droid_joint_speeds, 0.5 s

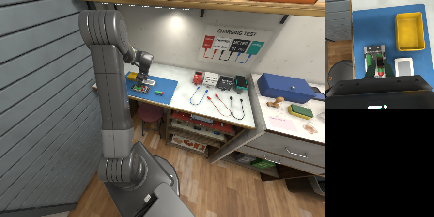R joints 45 45 71 26 59 -85, 491 -393 54, 34 18 -92, 47 -88 0, 23. Torso joints 428. Base. Camera -115 -55 602, 44 -43 -79, -70 -72 0

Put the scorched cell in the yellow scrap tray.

[0.00, 0.03, 0.01, 0.01, -0.03, -0.02, 1.00, 0.000, 0.000, 0.000, 0.000]
